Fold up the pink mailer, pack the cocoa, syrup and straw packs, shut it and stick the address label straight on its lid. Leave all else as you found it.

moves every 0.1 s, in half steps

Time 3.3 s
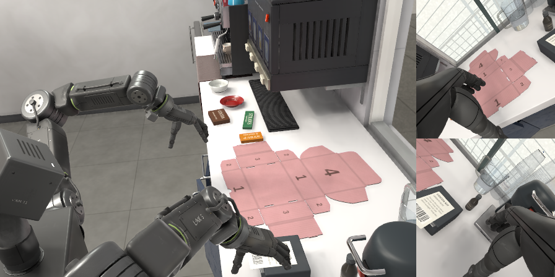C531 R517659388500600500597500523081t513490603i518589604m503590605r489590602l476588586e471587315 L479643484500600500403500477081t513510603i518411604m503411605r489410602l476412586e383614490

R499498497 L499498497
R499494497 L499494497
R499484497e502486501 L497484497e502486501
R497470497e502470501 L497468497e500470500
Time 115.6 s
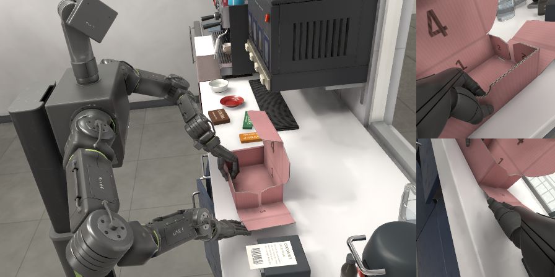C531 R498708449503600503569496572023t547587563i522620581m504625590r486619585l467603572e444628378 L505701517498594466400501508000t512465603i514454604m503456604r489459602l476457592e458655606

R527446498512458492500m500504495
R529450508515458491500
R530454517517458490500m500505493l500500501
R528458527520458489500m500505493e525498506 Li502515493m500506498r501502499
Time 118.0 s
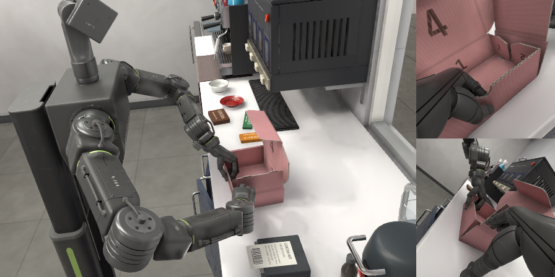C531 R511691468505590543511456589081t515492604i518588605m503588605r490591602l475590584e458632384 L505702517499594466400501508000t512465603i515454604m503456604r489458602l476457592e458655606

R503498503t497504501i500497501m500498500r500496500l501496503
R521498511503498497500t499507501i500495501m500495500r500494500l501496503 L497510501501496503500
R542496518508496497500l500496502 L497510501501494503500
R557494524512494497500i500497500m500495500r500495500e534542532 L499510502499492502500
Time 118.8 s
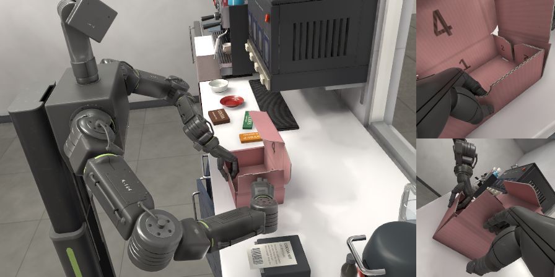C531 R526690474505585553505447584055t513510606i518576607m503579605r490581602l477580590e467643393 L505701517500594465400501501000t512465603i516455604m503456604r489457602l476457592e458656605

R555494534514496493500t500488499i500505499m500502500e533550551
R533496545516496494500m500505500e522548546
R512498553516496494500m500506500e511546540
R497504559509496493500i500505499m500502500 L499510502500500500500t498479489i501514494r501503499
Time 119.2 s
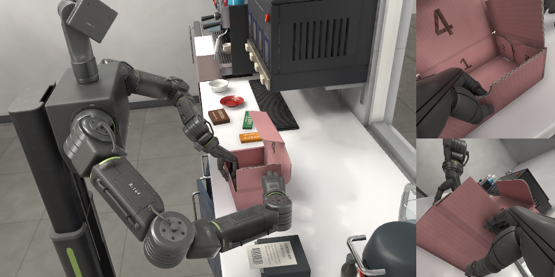C531 R534689481506579561500439579067t513500605i518578606m503581605r490581602l477581590e471652401 L505702517501594466400501500000t512465603i516455604m503456604r489457602l476457592e458657605

R491508557501498492500
R488510554491496492500i500506498m500499500
R489512547482496492500i501506498
R489512541472494490500
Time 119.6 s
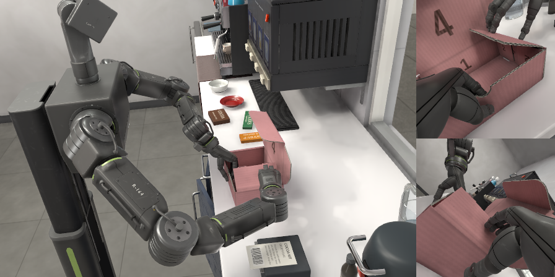C531 R532690490509580559496441581071t513498605i517582605m503581605r490581602l477581589e473654405 L505701517501594466400502500000t512465603i515455604m503456604r490458602l476457592e458657605

R492512534467494490500
R495508522475496494500i500499501
R497504512486498496500i500498501
hold
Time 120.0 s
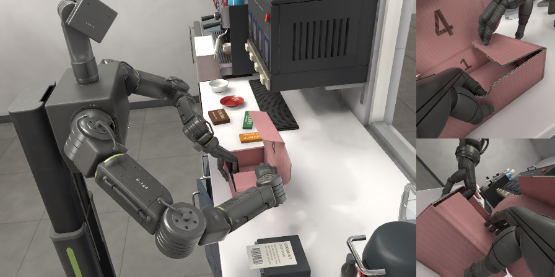C531 R531692494511588546491454589071t513498605i518583605m503581605r490581602l477581589e477650406 L505701517501594466400502500000t512465603i515455604m503456604r490458602l476457592e458657605

Ri500498500
hold
R498502499498500499500t500502500i500496500m500498500r500498500l500499500
R497506503484498496500t500504501i500496501 L497510501
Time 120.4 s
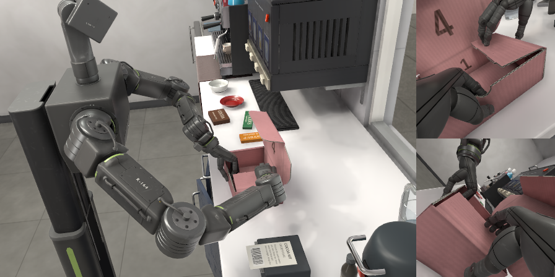C531 R531692494511588545491455589069t513499605i518581605m503581605r490580602l477579590e477650406 L505701517501594466400502500000t512465603i515455604m503456604r490458602l476457592e458657605

R495512507472498490500t500514501i500491501m500496500r500496500l500498501 L496510500
R496514509463498484500t501529498i500483501m500491500
R495516507461498484500t502533495i500481500m500491499r500495500l500498501e527454507 L496510500
R496514505467498481500t503537489i500478498m500489499r500495500l500497501e525458508
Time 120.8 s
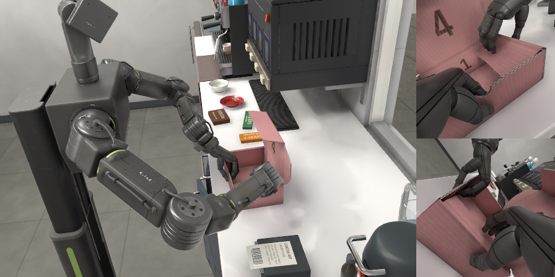C531 R531695494519595526487477596041t513516605i517568606m503571605r490576602l477577591e480644407 L505701517502594466400502500000t512465603i515455604m503456604r490457603l476457592e458657605

R495514507473498482500t502529492i500486498m500494499
R494514508479500482500t503527490i500480495m500487498r500496500l500497500
R494516508481500483500t503516495i500488498m500491500r500496500l500496500
R492520508484498482500t501504499i500499500m500500501r500499500l500499500
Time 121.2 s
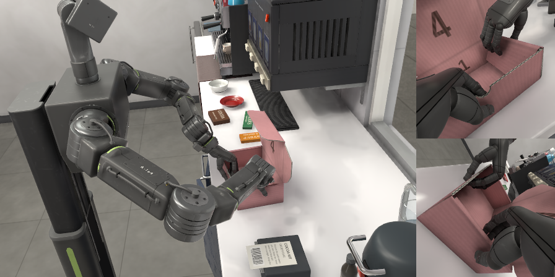C531 R531698494530595513485492599023t510523603i518558605m503559604r490570602l477572592e483639407 L505701517502594466400502500000t512465603i515455604m503456604r490458602l476457592e457657605

R492526508485496483500t501499501i500505501m500507501r500501500l500502500
R494530504490496483500t502498501i500506501m500508500r500503500
R496530500492496483500t502501501i500502501m500503500r500501500
R497526497497496488500t501502500i500500501m500502500r500502500l500501500
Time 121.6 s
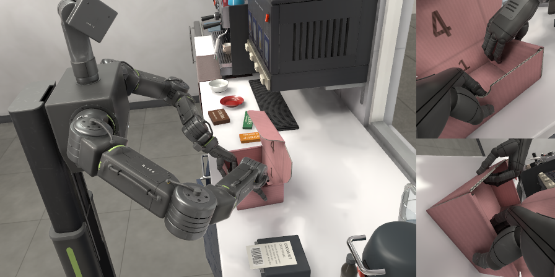C531 R530702494539592507482500598034t511519605i517565606m503567604r490573602l477574592e483639408 L505701517501594466400502500000t512465603i515455604m503456604r490458602l476457592e458657605

R498522495499496491500t502500500i500499500m500498501r500497500l500497500
R501514494m500496501r500492500l500491500
R501508494503498499500r500488500l500489500
R503502493t500499500m500495500r500489500l500490500
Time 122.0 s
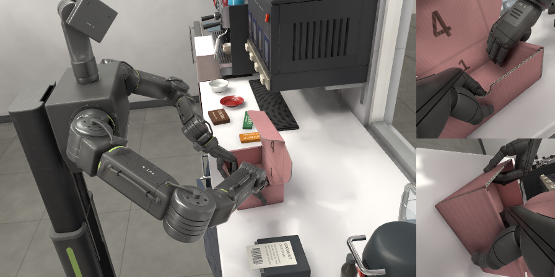C531 R531704493541591509481499598033t513519605i517566606m503564606r490563602l477565592e482640408 L505701517501594466400502500000t512465603i515455604m503456604r490458602l476457592e458657605

R503500493504500502500m500494500r500495500l500496500
R504500491t500505499i500496499m500498499r500497500l500497500
R504498491504500500500t501517495i500489498m500496498
R504498491504500500500t503530489i500483496m500492497
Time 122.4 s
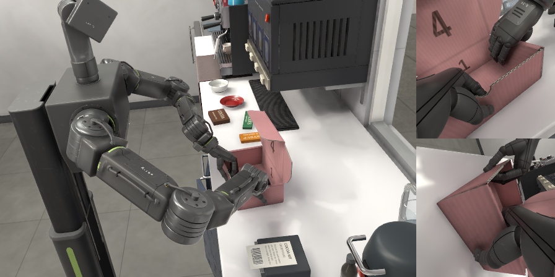C531 R531704492541591511481497598023t513527603i517563605m503562605r490560602l477561592e482641407 L505702517501594465400502500000t512465603i515455604m503456604r490458602l476457592e458657605

R504498491506500501500t504529486i500480495m501490497r500495499
R503496493508500501500t505533481i499475492m501487496r500492498
R502496494512502503500
R502494496516502504500t504532480i499473490m500485495r500492498l500496500
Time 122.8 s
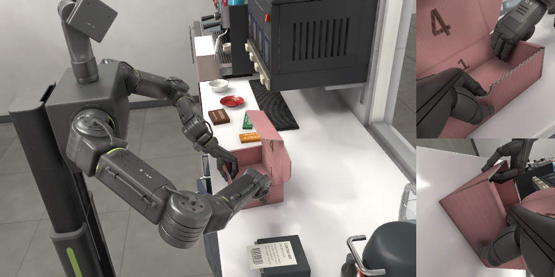C531 R532704491540590516481491598005t513536600i517553603m504554603r490555601l477560592e480642405 L505702517501594466400502500000t512466603i515455604m503456604r490458602l476457592e458657605

R501494498516500503500t505531480i500478491m500487496r500494498l500494500
Rt505529481i500483493r500496499l500494500
R499496502506500501500t506530481l500496500
Rt506530480i499482493m500490497l501497499
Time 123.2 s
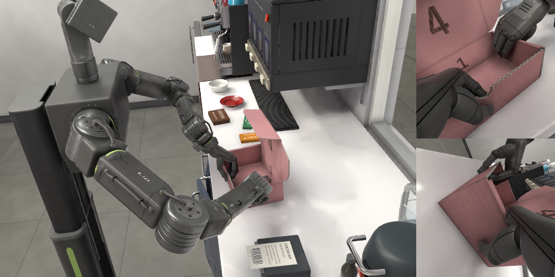C531 R532704491539590521481485597003t512536601i516552603m504553603r489554601l476556592e478644404 L505702517501594466400502500000t512466603i515455604m503456604r490458602l476457592e458657605

Rr501495499l501496499
hold
R501500503498502499500t506528482i503484493m501491496l501497499e507490503
R500508504486502496500t505522488i503488495m501494497r500496499
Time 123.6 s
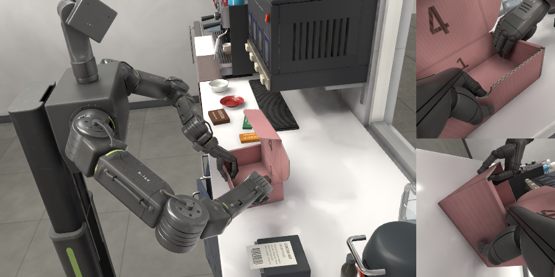C531 R532704491539590521481486597003t512536601i516551604m504552604r490554602l476555592e478644404 L505702517502594466400502500000t512466603i515455604m503456604r490458602l476457592e458657605

R499516506475500494500t504517492i502491497m500495498r500497499l501498500
R498522506475500494500t502513494i500494498m500496499l500499500
R497522503482500497500t502511496i500495499m500497500
R497528503t502509497i500496499m500498500r500499500l500499500 L496510498
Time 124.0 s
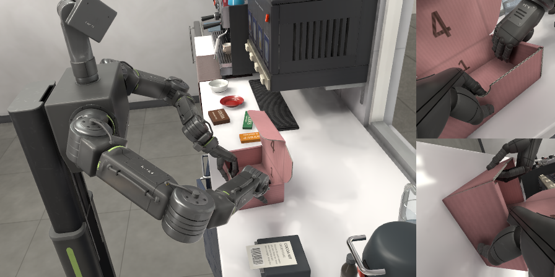C531 R532706491541591509481499598005t512534602i517552604m504552604r490552601l477554592e482640407 L505701517502594466400502500000t512465603i515455604m503456604r490458602l476457592e458657605

R497530501t503508497i500497499
R498526499t502510496i500496498m500499499
Rt502509497i500497499 Lt498480491i501515493
hold
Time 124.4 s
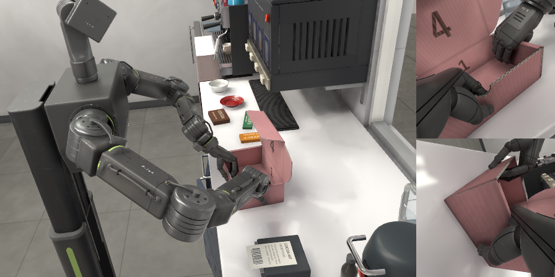C531 R532707491541591508481500598006t511533602i517551604m503552604r490552601l477553592e483640408 L505702517502594466400502500000t513465603i518454605m503456604r490458602l476457592e458657605

Lt498480490i500514493
R498522499499500497500t503508497 Li498509496
hold
hold
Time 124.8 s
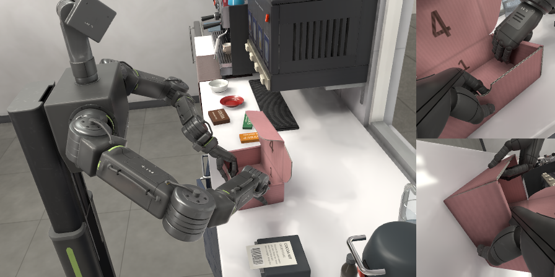C531 R532707491541591508481500598006t511533602i517551604m503552604r490552601l477553592e483640408 L505702517502594466400502500000t514465603i519454605m503456604r490458602l476457592e458657605

Rt503509497m500499500 Li498511495
R499520497t503513495i500495499m500498500r500499500l500499500 L501508498501498503500t498476487i497514494m501506497r500503498
R499516497t505526487i500487496m500494498r500497499 L501502498501494503500t501467479i497519490m501509495r500505498
R501512498t508535477i500481492m500490496r500496499l500498500 L502498501499488502500t501466477i498521488m501510494
R501508498t508535476i499481491r500496499l500498500 L503498503499494502500i499524487m500512494l500501500
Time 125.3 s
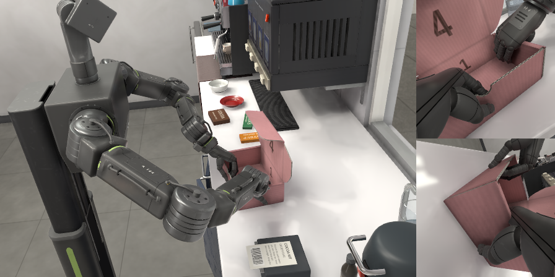C531 R532707491540591507481500598004t511534602i514550604m503551604r489551601l477552592e483640408 L505701517502594466400501496000t513465603i517455604m506456604r488458603l476457592e458658604

R500504500t508536475i501480490m501489495 L504498506499502502500i498523488m499513493r502504498
R500500500r501495499l500497499 L505498509500510500500t502465476i498521488m498514491r501503499
R498496499 L504498510500510500500i498520488m498514491r501504498
R496498500501502498500 L501498509500508500500m499513492r501506497
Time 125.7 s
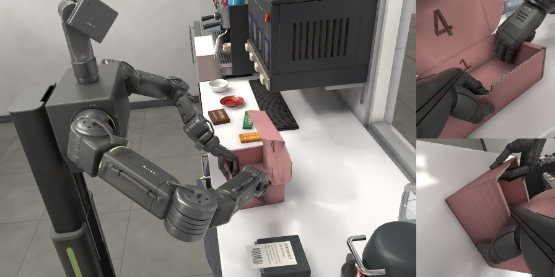C531 R532706491541591507481501598003t512535602i516550604m504551604r490551602l477550591e483640408 L506701518501594465400501500000t513465603i518455605m503456604r489458603l476458592e457656605

R493498501502506496500 Li498521488m501510494r501505498
R490500502503508497500
R488502502503508499500r500495498l501499500 Li498522487m500512493r501503498
R491510501 Li498522488m498515491r501503499
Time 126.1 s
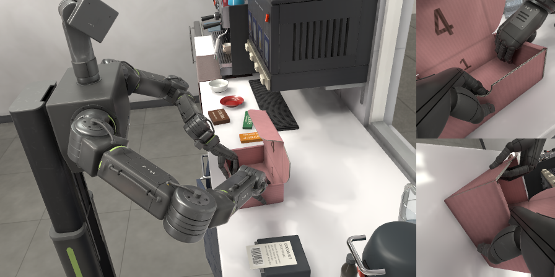C531 R531707491541591505486501599003t511535602i516550604m504551604r490551602l477551591e482640407 L506701519500594465400501502000t513465603i518455604m504456604r488458603l476458592e457656606

R496518500t505529483i501484493m500492497r500496499l501499500 Lt500472484i499517492m498512493r501502499
R497518503505500498500t502511496i500495498m500497499r500499500l500499500e500508504 L500500500t500490496i499506498m502504498r500501500
R498518506511500500500t501500500i499501500m500501500r500501500l499500500e499508502 Lt500501500i500499500m502499500r500500499l500499500
R499518506513500501500t501499500i499502500m500502500r500502500l500501500 Lt500501500i501499500m501498500r500499500l500498500e507494499
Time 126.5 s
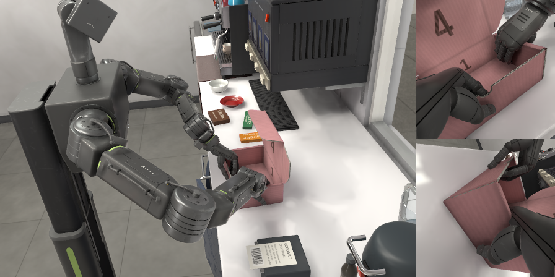C531 R531707492540591509486496599007t511531604i516550604m503551604r490551602l477551592e482640407 L505701519500594465400501502000t513467604i517454605m506455605r488458603l476457592e457656606

R501516507515500500500t501500499i500503500m500503500r500503500l500502500 Lt500501500i501498500m501498500r500498500l500497500
R502516505515500500500t501501499i500503500m500503500r501503500l500503500 Lt500501500i500498500m501498500r500497500l500497500
R504516506515500500500t501497499i500506500m500506500r500506500l500507500 L500492500503502499500t500506500i500494500m501494500r500493500l500494500
R506516507515500500500t502489500i500513501m500511501r500510500l500510500 L499454502509506493500t500514500i500487500m500490500r500483500l500484500
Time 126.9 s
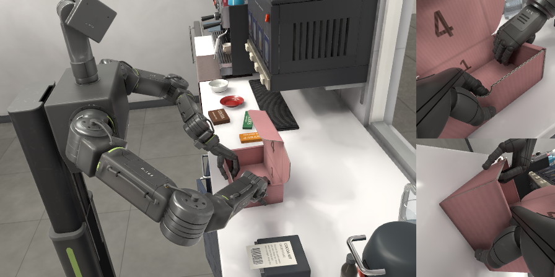C531 R531707494539591517487488598019t511524604i516556604m503556604r490556602l477556592e481642407 L505700519500594466400501502008t513471604i518450605m507450605r488452603l476452592e458655606

R505516509516500498500t502482500i501517501m500515501r500514500l500513500 L502416501518512488500t500515500i500485500m499487500r500481500l500484500
R506516507516500498500t502482500i501512501m500511501l501510500 L515412500525518487500t499511500i500490500m499489500r501487499l500488500
R505512504513500499500t501491500i501504500m500505500r500506500l501507500 L529434497530522487500m497493500l501492500
R504498502509500499500l500505500 L544462495533526488500t500502500i500498500
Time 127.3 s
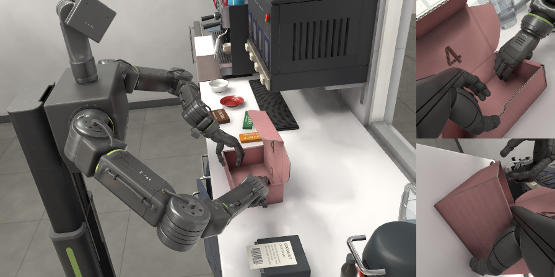C531 R531707495539589524487479597045t512511603i517569605m503568605r490569602l477568592e480645406 L508686520506598481401509514034t513484604i518438605m505437605r489436602l477436592e463648605

R504482502504500502500t501496501i501499500 L553484492533526490500t500501501e544462473
R500458500494498508500 L551514493528522495500m499500500
R491436496486498518500t500500501e522442499 L540542493521516496500
R484424491476498525500t499502500 L524576495513510499500
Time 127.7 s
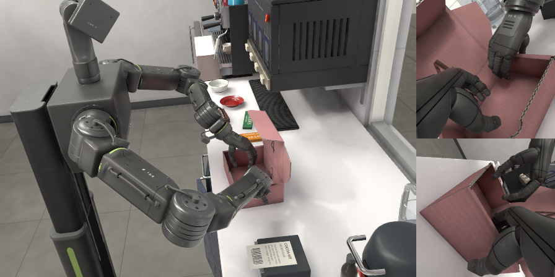C531 R531700494532593520488483598048t513508605i518568605m503568605r490569602l477571592e481641406 L518690518507600496404508528035t513485605i518437605m504437605r489436602l477434592e470644601

R484424491473498528500t499504500i500497500m500497500r500497500l500498500 L513600495506504502500
R487432490475498528500t500509500i500495500m500495500r500495500l500495500 L508596497503502503500
R489442489478498527500t500505500i500495500 L503576497500500504500
R491462485482498523500t500505500i500495500m500495500r500495500l500496500 L501552498501500503500e498518488
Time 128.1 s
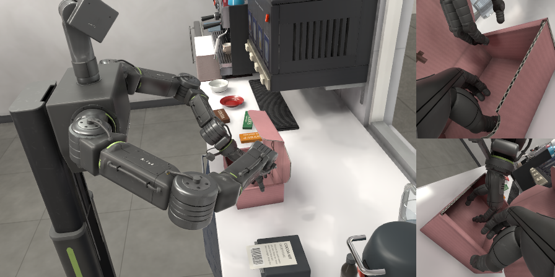C531 R529688492516599506488496599036t513515605i518564605m503564605r490564602l477566592e485631407 L519706518505600498405505530035t513484605i518437605m504437605r489436602l477434592e469651596

R493480480489498517500t500504500i500496500m500496500r500495500l500496500 L498536499e499510491
R493494475493498512500t500499500i500500501m500501500l500496500 L497522501
R496500474495500511500t501511498i500495499m500498499
R501502483496500509500t500502500i500498500m500498500
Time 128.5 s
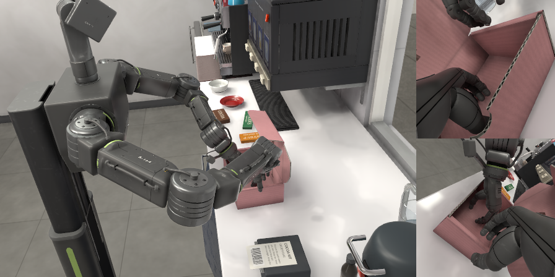C531 R527687488508600502488499599027t513521604i518559605m503561605r490560602l477562592e485629407 L519707518504600499405504530034t512483604i518437605m504437605r489436602l477434592e470651596

Rt500508499i500495499m500497500
Rt501516495i500491498m500495499 Lt502502501
R499500502t500497500i500501500m500500501
Rm500501501
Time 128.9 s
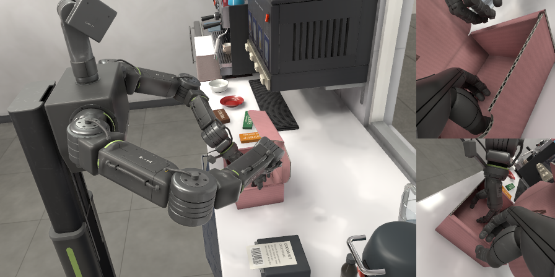C531 R527687487506600501488500599018t513527603i518555604m503558605r490560602l477562592e485629407 L519707518503600499405504530035t512484604i518437605m504437605r489436602l477434592e470651595

Rt499489503
R506508502498496499500m500501500
R509516504498494499500
R507522505
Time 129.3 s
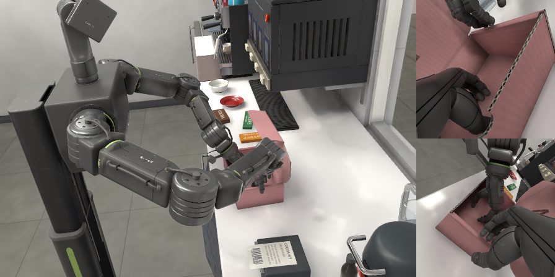C531 R528689487507600500486501599028t513519605i518559605m503560605r490560602l477562592e486629408 L519707518503600499405503530035t512484604i518437605m504437605r489436602l477434592e470651595

R503522503 Lt502501501
R502520501
R501524498
R502524496i500502501
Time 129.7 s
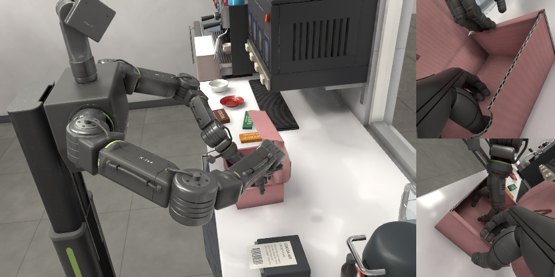C531 R528690488507600502485500599026t513519605i518557604m503557603r490560602l477562592e486631409 L519707518504600499405504530034t513483604i518437605m504437605r489436602l477434592e470651595

R502524496m500503502
Ri500504502m500504503 Lt502503501
Rm500505503
Ri500505502 Lt502504501
R502518494t500498500i500508502m500509504r500503500l500502500 Lt502504502
R505498489497504503500t500492499i501515501m500516503r500508500l500507500e500488496
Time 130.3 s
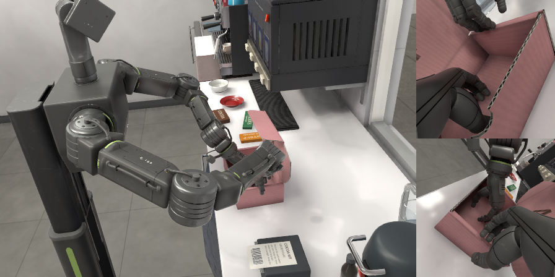C531 R528690488507600502485499599028t513518605i517559605m503559604r490561602l477563592e486631409 L519707518504600499405504530034t512483605i518437605m504437605r489436602l477434592e470651595

R508476482499512508500t500490500i501520501m500521503r500510500l500509500e497478488 Lt502505501
R512470472499522513500i501518499m500520501 Lt502505501
R513472464501530518500i500503499m500505499l500504500
R511484459502536520500i499495500m500495499
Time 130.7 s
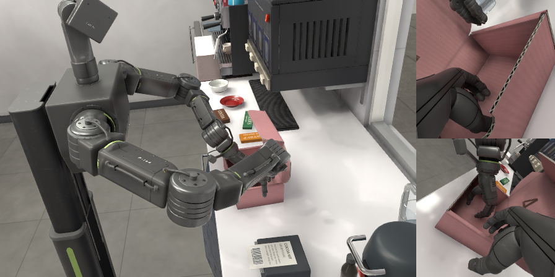C531 R530686483499600502499498600055t512509605i518576605m503577606r490570602l477572592e485628406 L520707518503600499405503530036t512485605i518437605m504437605r489436602l477434592e470651595

R512490457502538520500m500493499
R515492454502538520500i500496500m500495500 Lt502503501
R517492455502538520500
R517494459504538521500m500499500
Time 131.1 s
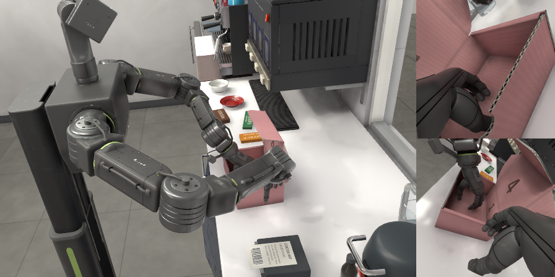C531 R532684475487599505523498597049t513508605i518570605m503571606r490570602l476572592e481627402 L520707518503600499405503530036t512485605i518437605m504437605r489436602l477434592e470651595

R519494465504538521500
R523494471507536520500 Lt503503500
R528494475508536521500
R531494483511536520500e500498500
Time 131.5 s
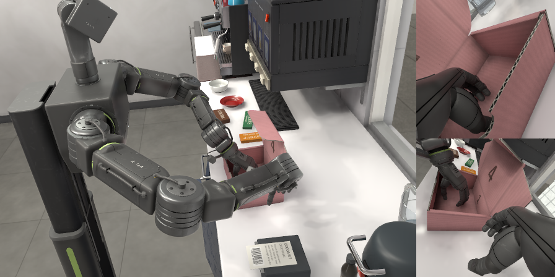C531 R536683470476596514545498589049t513508605i518570605m503570605r490570602l476572592e480628400 L520707518503600499405503530036t512485604i518437605m504437605r489436602l477434592e470651595

R533496488512536518500
R538496497514536519500
R540496502516536520500
R543496507516536518500
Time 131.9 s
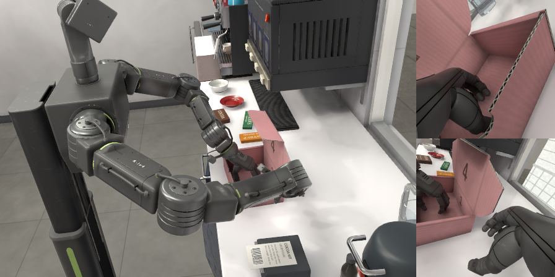C531 R543682469469591529564498577049t513508605i518570605m503570605r490570602l476572592e481628401 L520707518503600499405504530036t512485604i518437605m504437605r489436602l477434592e470651595

R544496508516536518500
R544498508516536518500
R544496508516534518500
R547498513516532518500
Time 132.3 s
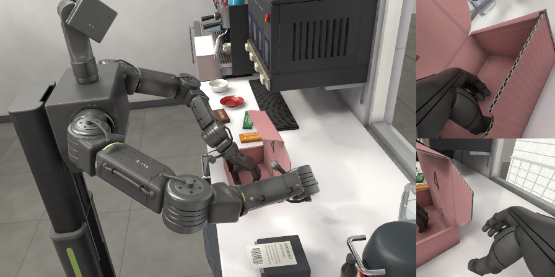C531 R551681471467583545579499561049t513508605i518570605m503570605r490570602l476572592e483630404 L520707518503600499405504530036t512485604i518437605m504437605r489436602l477434592e470651595

R551498524515530515500
R560500547512520512500
R568500566510510507500e549514588
R550500556e539506573
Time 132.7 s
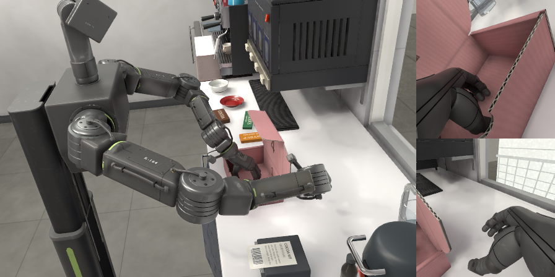C531 R562681479467577555586500552049t513508605i518570605m503570605r490570602l476572592e489633414 L520707518503600499405504530036t512485604i518437605m504437605r489436602l477434592e470651595

R526500531502502501500 Lt503502501
hold
L496518500t503501502
hold
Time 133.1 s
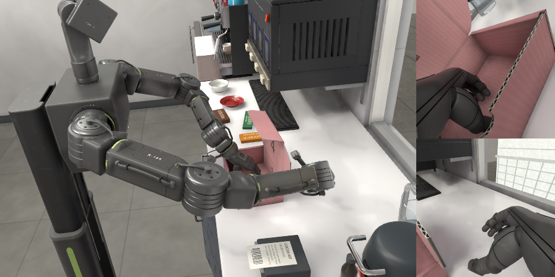C531 R564681481467576555586500551049t513508605i518570605m503570605r490570602l476572592e491633419 L520707518503600499405504530035t512484605i518437605m504437605r489436602l477434592e470651596

R498500506
R494502525502500501500 Lt503502501
R487502547506500502500
R472502547507500505500
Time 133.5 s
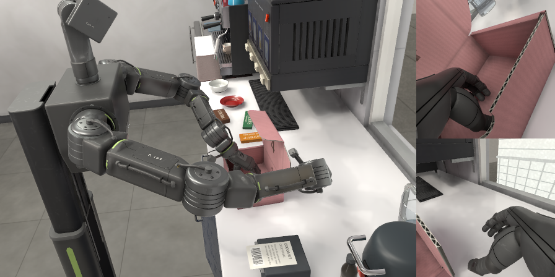C531 R562681487466575557586500551049t513508605i518570605m503570605r490570602l476572592e492633419 L520707518503600499405503530035t512484605i518437605m504437605r489436602l477434592e470651596

R455500533508502506500
R441500512510506507500
R432502502512508507500i500499500 Lt503502500
R431502510516510509500i499500500
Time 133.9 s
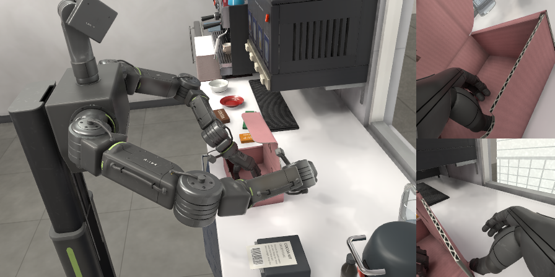C531 R552681489466570562588500548046t511511605i518570605m503570605r490570602l477572592e487634412 L520707518503600499405503530036t512485605i518437605m504437605r489436602l477434592e470651596

R437502525519514510500t501500500i500498500m500498500r500498500l500498500e470506459 Lt503502500
R451502540521516511500t503503500i500497500e480508476
R463502545519516510500t504501500m500497500r500498500e491510492
R478502541517514507500t504502500m500499500r500497500l500497500e497512501 Lt504501500
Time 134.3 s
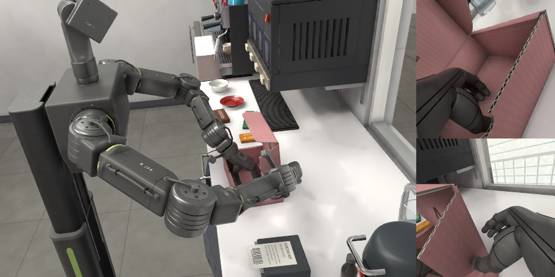C531 R544681495468560573592501539041t509514604i518567605m503568605r490568602l477570592e483635406 L520707518503600499405503530036t512485604i518437605m504437605r489436602l477434592e470651595

R490502535515512506500t504511498i500494499m500496499r500495500l500495500
R497502527511512505500t505525494i500486498m500492498
R501502522509510504500t505529491i500484497m500491498r500495500l500495500
R504502517507508503500t503516496i500492499m500496500 Lt504501501
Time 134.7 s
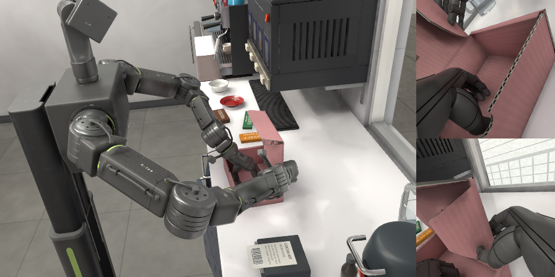C531 R543681500472554579594501533014t512532600i518558604m503560604r490562602l476564592e483637407 L520707518503600499405504530036t512485604i518437605m504437605r489436602l477434592e470651595

R503502514507506503500t502511497i500489498m500494500r500493500l500493500
R503500514506504501500t502509498i500488498m500494500r500493500l500494500
R503500514506504501500t502511497i499488497m500493499r500494500l500494500
R503500514506504502500t502513495i499489497m500494499r500495500l501495500 Lt505501502
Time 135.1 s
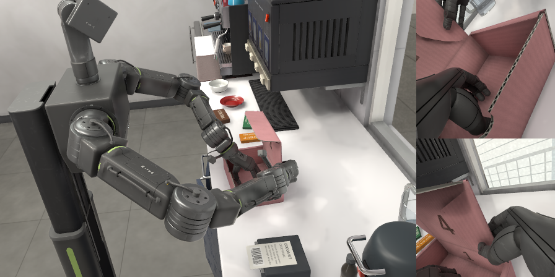C531 R544681501474550582595500530003t512536601i517551603m503553603r490555602l476557592e483639408 L520707518503600499405503530036t512485604i518437605m504437605r489436602l477434592e470651596

R503500512506504502500t502513494i500489497m500495499r500496500l501495500 Lt505500502
R502500512t502512496i500491498r500496500
Rt502506498i500495499m500499500l500497500
Rt501501500i500498500m500501501
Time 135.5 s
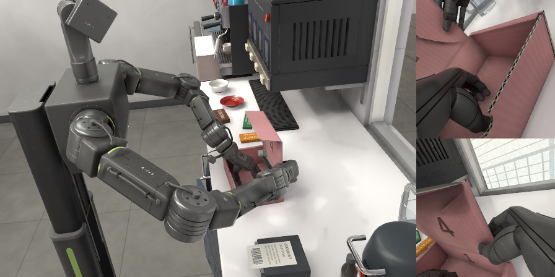C531 R545681502475548584596501528003t511536601i517550604m503551603r490551602l477552592e483640408 L520707518503600499405503530036t512485605i518437605m504437605r489436602l477434592e470651596

Rt501498501i501499500m500502501
Rt500496502i501500501
Ri500499500r500498500l500499500 Lt506501500
Rt500498501i500499500
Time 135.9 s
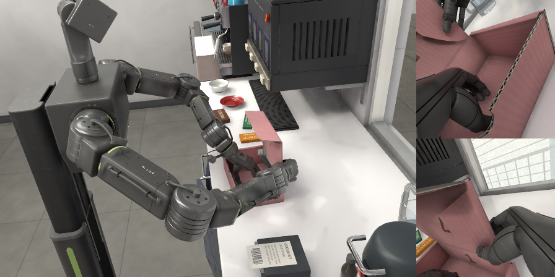C531 R544681503475549584596501529009t511530604i518551605m503553604r490550602l477551592e483640408 L520707518503600499405503530035t513484605i518437605m504437605r489436602l477434592e470651596

Ri500499500r500499500l500498500
Rt501500500i500501500m500500501 Lt505501501
Rt501500500
hold
